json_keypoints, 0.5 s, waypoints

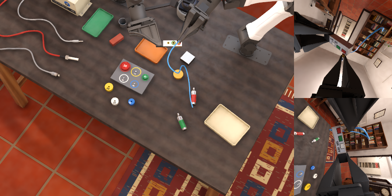R 366 37 323, 68 64 -34, 33 15 93, 21. L 338 103 354, 99 -17 -3, 16 96 -21, 8. Camera 1154 409 1799, -36 -19 -91, -45 89 -1
{"right": {"points": [284.2, -40.2, 364.2, 359.4, 34.0, 303.6, 373.1, 40.0, 342.2]}, "left": {"points": [219.5, 123.5, 357.4, 339.9, 116.6, 351.3, 335.5, 89.8, 357.1]}}

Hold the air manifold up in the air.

{"right": {"points": [284.6, -40.2, 364.5, 361.9, 34.3, 308.6, 372.3, 38.9, 337.9]}, "left": {"points": [219.5, 123.5, 357.4, 339.3, 112.8, 352.1, 336.1, 93.6, 356.3]}}
